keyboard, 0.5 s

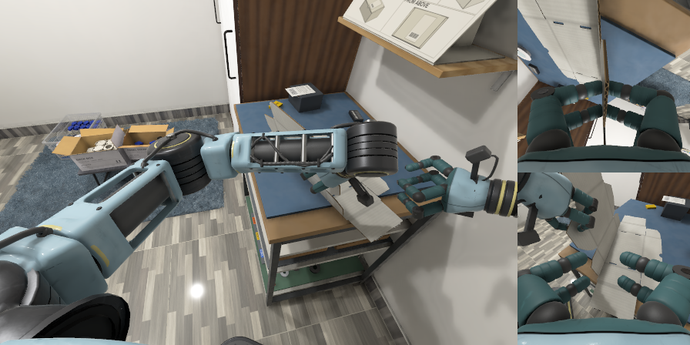R 297 354 304, -69 41 60, 65 0 76, 36, tips 19 -26 111, 19 26 110, -19 26 111, -19 -26 111. L 154 388 359, -2 82 57, -84 29 -46, 0, tips 19 6 107, 19 -6 107, -19 -6 108, -19 6 108. Base. Head 20 47. Camera 549, 0 73 68, 100 0 0

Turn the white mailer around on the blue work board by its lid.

R> x1 L> a59 r1 w25 k1 e20 j1
